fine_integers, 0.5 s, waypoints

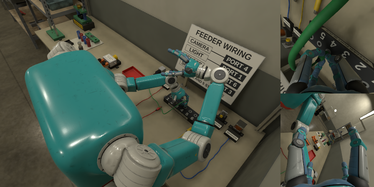R 429 34 417, -39 92 -7, 88 40 24, 126, tips 0 -73 123, 72 0 123, 0 72 123, -72 0 123. L 562 -13 61, 29 -46 -84, -93 8 -36, 4, tips 0 1 122, 16 0 121, 0 -16 122, -7 0 125. Base. Camera -38 -397 902, 38 54 -75, 82 -57 1
42906,3365,41670,-7795,-15700,-10571,12610,0,-7255,12322,7237,0,12328,0,7236,12328,-7237,0,12328,56212,-1251,6093,18898,-22479,8624,375,0,107,12190,1643,0,12142,0,-1608,12183,-651,0,12478,0,0,0

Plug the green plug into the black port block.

42948,3356,41646,-7793,-15702,-10574,12610,0,-7253,12323,7235,0,12329,0,7235,12329,-7235,0,12329,56127,-1234,5225,18895,-22436,8494,0,0,-2202,10283,-1462,0,9938,0,1586,9782,3154,0,8877,0,0,-1
